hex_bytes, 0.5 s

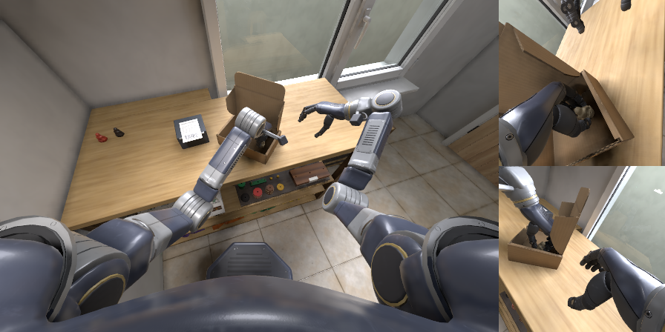R 235 472 476, -35 93 5, -65 -28 70, 72, tips 15 3 124, 21 90 126, 4 90 126, -13 91 121, -27 93 108. L 47 540 453, -11 99 6, -47 0 -88, 19, tips 16 -29 124, 21 -65 126, 4 -61 125, -12 -58 121, -27 -60 109. Base. Head 0 58. Camera 1377, 0 85 53, 100 0 0

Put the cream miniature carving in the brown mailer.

8008008008008008003F180080080080080080080080080080080080080080080081C7FC8AD800800800C247ED8A68268097758187FD7BA80A8007E28008007D9800800800800800800
